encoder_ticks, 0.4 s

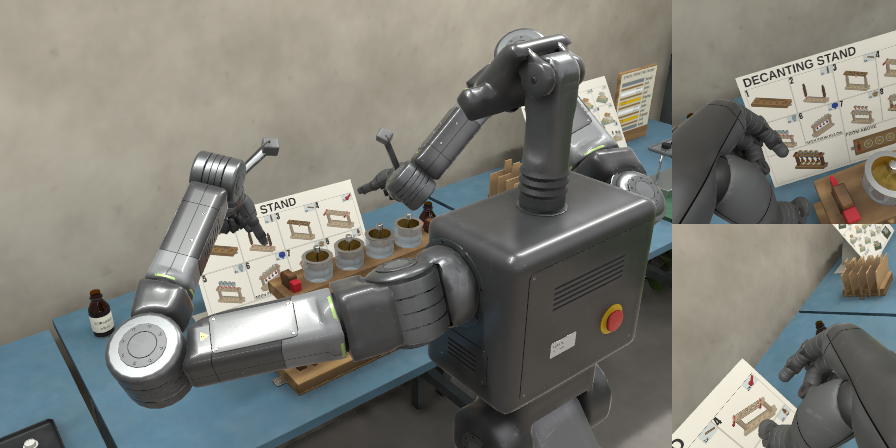R joints 126 11 -128 118 55 -91 -155, 517 -83 326, 84 23 -50, 27 -96 1, 25, tips 15 19 124, 16 74 125, 6 44 74, -10 40 66, -21 39 60. L joints 70 68 -45 120 82 -75 57, 440 234 347, 0 -43 -90, -100 0 0, 26, tips 15 -18 124, 15 -75 126, 6 -43 74, -10 -41 66, -22 -39 59. Torso joints 338. Base. Camera -561 690 910, 75 -48 -45, -55 -83 -4
3483,2169,588,3393,2669,1010,288,25,15,19,124,16,74,125,6,44,74,-10,40,66,-21,39,60,2840,2823,1542,3411,2977,1198,2693,26,15,-18,124,15,-75,126,6,-43,74,-10,-41,66,-22,-39,59,338,0,0,2048

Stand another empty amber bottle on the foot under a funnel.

3430,2329,481,3403,2462,1114,250,25,15,19,124,16,74,125,6,44,74,-10,40,65,-21,39,59,2839,2825,1542,3410,2979,1200,2691,26,15,-18,124,16,-75,125,6,-44,74,-10,-41,65,-21,-39,59,338,0,0,2048
